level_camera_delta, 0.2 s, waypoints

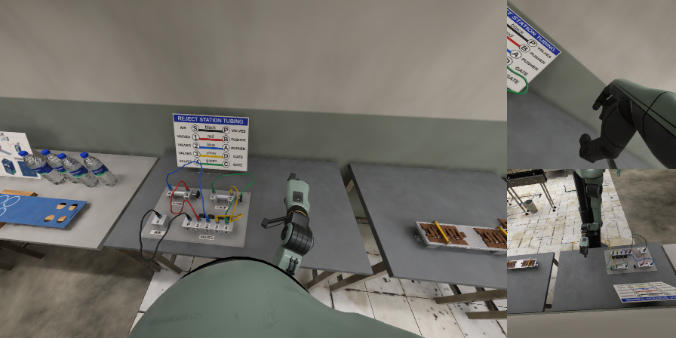R 156 586 405, 16 80 58, 16 -60 79, 38, tips 20 17 139, 20 96 140, 8 52 89, -14 49 79. Base. Head -15 48. Camera 812, 0 74 67, 100 0 0

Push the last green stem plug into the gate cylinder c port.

R513502491503510503501t500500500i500499500m500500500r500500500 B500500500
